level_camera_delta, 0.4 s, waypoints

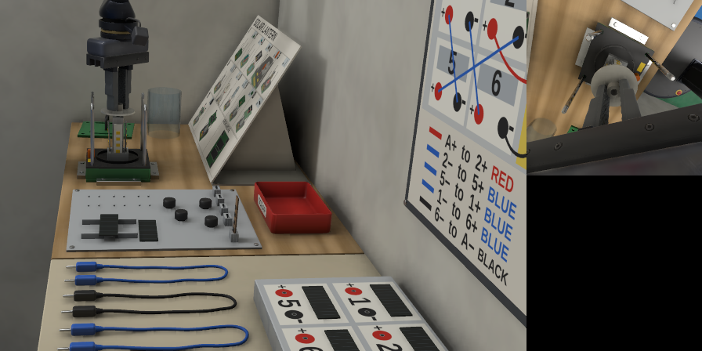R -245 347 1418, 0 100 0, -60 0 -80, 17. Base. Camera 1283, 2 31 95, 100 -7 0

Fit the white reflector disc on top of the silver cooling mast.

R501509501500500500483 B500500500
